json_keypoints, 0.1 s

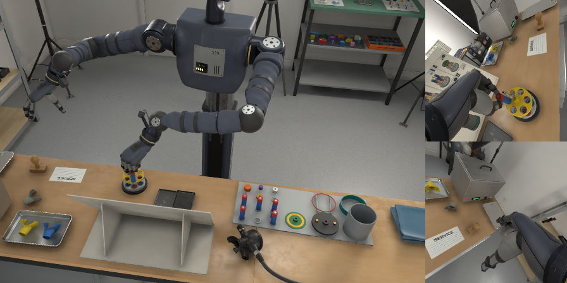R 440 -541 234, 0 0 -100, 65 -76 0, 96, tips 15 -12 123, 21 106 124, 4 106 125, -13 107 122, -28 104 102. L 513 -173 114, 4 -4 -100, -77 64 -6, 4, tips 16 -34 124, 16 -62 125, 6 -45 63, -10 -43 56, -22 -41 51. Base. Camera 1375 335 1112, -73 -18 -66, -26 96 3
{"right": {"points": [440.1, -540.6, 353.9, 402.8, -496.6, 233.8, 477.6, -585.2, 234.1], "thumb": [14.9, -12.0, 123.1], "index": [21.1, 105.7, 124.2], "middle": [4.0, 106.2, 125.3], "ring": [-12.5, 106.7, 121.6], "little": [-28.1, 104.4, 102.2]}, "left": {"points": [507.5, -168.6, 233.8, 503.8, -165.8, 113.3, 521.9, -181.0, 114.7], "thumb": [15.7, -34.3, 123.8], "index": [15.7, -61.5, 125.1], "middle": [6.2, -44.6, 62.7], "ring": [-9.7, -43.1, 55.5], "little": [-21.9, -41.4, 50.6]}, "base": [0.0, 0.0, 0.000]}

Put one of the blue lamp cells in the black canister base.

{"right": {"points": [440.1, -540.5, 353.9, 402.8, -496.5, 233.8, 477.6, -585.1, 234.1], "thumb": [14.9, -11.9, 123.1]}, "left": {"points": [507.4, -169.0, 228.5, 505.0, -167.4, 108.1, 520.4, -180.2, 109.3], "thumb": [16.6, -49.4, 118.9], "index": [18.0, -46.2, 119.9], "middle": [6.1, -44.6, 62.7], "ring": [-9.9, -42.5, 55.7], "little": [-21.4, -41.0, 51.2]}, "base": [0.0, 0.0, 0.001]}
